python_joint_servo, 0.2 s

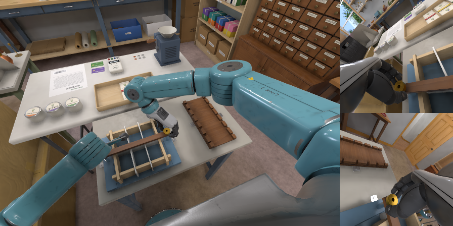R joints 80 12 -98 69 92 -108 -158, 431 -131 100, 0 1 -100, -79 -62 -1, 29, tips 15 22 125, 24 67 125, 6 65 125. L joints 37 24 -60 116 1 -109 86, 434 135 99, 0 0 -100, -87 -50 0, 27, tips 15 -24 125, 24 -67 125, 6 -65 125. Torso joints 322. Base. Camera 133 -27 621, 58 -22 -79, -36 -93 0
right.servo_j([1.388, 0.202, -1.710, 1.206, 1.603, -1.881, -2.750])
right.gripper.move(0.029)
right.move_thumb(0.015, 0.022, 0.125)
right.move_index(0.024, 0.067, 0.125)
right.move_middle(0.006, 0.065, 0.125)
left.servo_j([0.647, 0.424, -1.045, 2.019, 0.021, -1.896, 1.501])
left.gripper.move(0.027)
left.move_thumb(0.015, -0.024, 0.125)
left.move_index(0.024, -0.067, 0.125)
left.move_middle(0.006, -0.065, 0.125)
torso.move(0.322)
base.move(0.000, 0.000, 0.000)

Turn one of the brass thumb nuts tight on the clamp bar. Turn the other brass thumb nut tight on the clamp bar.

right.gripper.move(0.014)
right.move_thumb(0.016, 0.038, 0.121)
right.move_index(0.023, 0.062, 0.123)
right.move_middle(0.006, 0.060, 0.122)
left.gripper.move(0.017)
left.move_thumb(0.016, -0.036, 0.123)
left.move_index(0.023, -0.065, 0.125)
left.move_middle(0.006, -0.062, 0.124)
